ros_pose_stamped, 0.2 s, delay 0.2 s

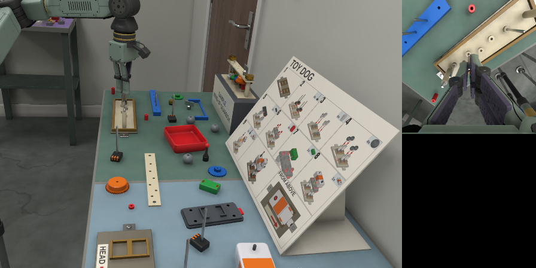R 508 300 82, 0 0 -100, -36 -93 0, 2. Base. Camera 814 -733 497, -5 89 -46, 99 10 10
pose: {position: {x: 0.5081, y: 0.3001, z: 0.0824}, orientation: {x: -0.983, y: 0.183, z: 0.001, w: 0.001}}
gripper: {position: 0.0024}
base: {forward: 0.0000, left: 0.0000, turn_left: 0.000}

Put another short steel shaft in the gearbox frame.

pose: {position: {x: 0.5082, y: 0.3003, z: 0.0768}, orientation: {x: -0.983, y: 0.182, z: 0.001, w: 0.001}}
gripper: {position: 0.0000}
